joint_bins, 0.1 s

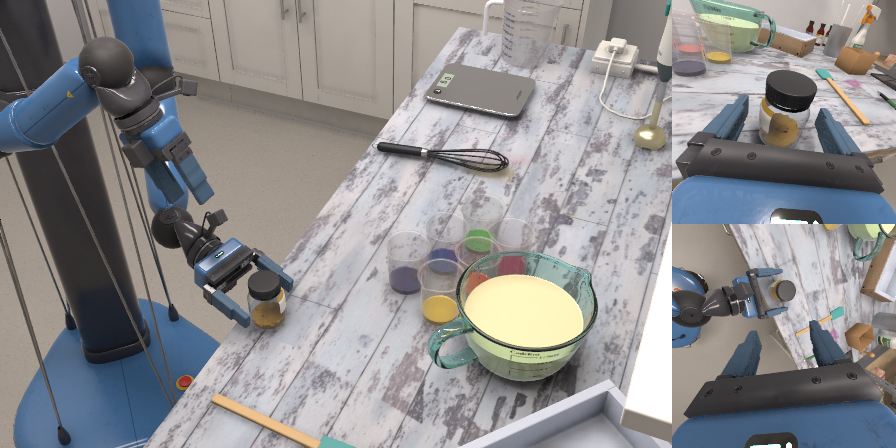R joints -47 31 98 0 -104 103, 477 211 259, 29 31 -91, 77 49 41, 68. L joints -7 -11 83 -94 -37 -76, 528 297 43, 84 50 -20, 51 -86 1, 94. Torso joints 818. Camera 1477 126 1020, -72 23 -65, 33 94 -4

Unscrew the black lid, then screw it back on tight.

128 128 128 128 128 128 186 121 121 140 146 122 112 255 128
